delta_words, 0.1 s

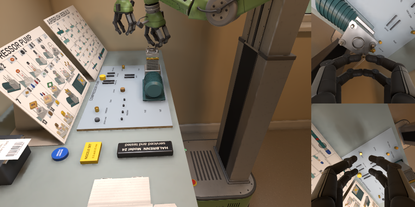R -158 269 1094, 0 100 0, 89 0 -45, 26, tips 18 -21 147, 18 21 147, -18 21 147, -18 -21 147. L 12 286 916, 15 98 15, -66 -1 75, 8, tips 18 12 131, 18 -12 131, -18 -6 129, -18 6 129. Base. Camera 1278, 0 55 84, 100 0 0

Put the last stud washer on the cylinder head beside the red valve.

R right 0t500500499i500501500m500500500r500500500 L down 9 tipaway 0 close 8t500496498i500507497m500503498r500497499
